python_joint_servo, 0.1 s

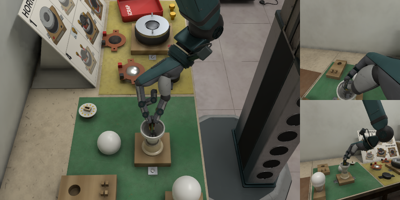R joints -40 92 115 -80 58, 341 280 139, 2 68 -73, 100 -6 -3, 0, tips 15 39 124, 18 54 125, 6 45 63. Torso joints 963. Camera 347 722 736, 0 -64 -77, -100 0 0
arm.servo_j([-0.691, 1.598, 2.014, -1.397, 1.020])
arm.gripper.move(0.000)
arm.move_thumb(0.015, 0.039, 0.124)
arm.move_index(0.018, 0.054, 0.125)
arm.move_middle(0.006, 0.045, 0.063)
torso.move(0.963)

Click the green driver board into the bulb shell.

arm.servo_j([-0.689, 1.607, 1.994, -1.357, 1.083])
arm.move_thumb(0.020, 0.053, 0.119)
arm.move_index(0.019, 0.038, 0.119)
arm.move_middle(0.006, 0.045, 0.062)
